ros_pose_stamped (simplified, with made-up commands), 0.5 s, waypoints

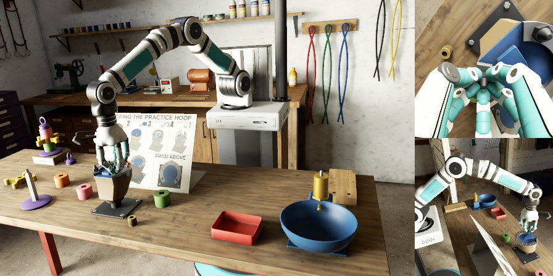R 654 -240 169, 0 0 -100, -99 16 0, 9, tips 0 -18 147, 17 -6 146, 8 8 147, -6 7 146, -11 -5 146. Base. Camera 1463 436 596, -87 -37 -33, -36 93 -9
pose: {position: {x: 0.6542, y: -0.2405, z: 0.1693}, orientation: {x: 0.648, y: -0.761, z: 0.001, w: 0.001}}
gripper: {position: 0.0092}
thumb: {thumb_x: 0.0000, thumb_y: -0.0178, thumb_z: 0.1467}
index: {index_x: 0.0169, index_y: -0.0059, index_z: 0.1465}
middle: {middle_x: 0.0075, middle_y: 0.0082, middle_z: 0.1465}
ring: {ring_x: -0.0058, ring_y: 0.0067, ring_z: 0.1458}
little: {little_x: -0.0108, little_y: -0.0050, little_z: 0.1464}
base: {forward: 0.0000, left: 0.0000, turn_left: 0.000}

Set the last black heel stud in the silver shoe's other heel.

pose: {position: {x: 0.6540, y: -0.2406, z: 0.1663}, orientation: {x: 0.693, y: -0.721, z: 0.001, w: 0.001}}
gripper: {position: 0.0148}
thumb: {thumb_x: 0.0000, thumb_y: -0.0213, thumb_z: 0.1470}
index: {index_x: 0.0200, index_y: -0.0068, index_z: 0.1469}
middle: {middle_x: 0.0090, middle_y: 0.0098, middle_z: 0.1470}
ring: {ring_x: -0.0077, ring_y: 0.0095, ring_z: 0.1462}
little: {little_x: -0.0137, little_y: -0.0059, little_z: 0.1468}
base: {forward: -0.0001, left: 0.0002, turn_left: 0.000}
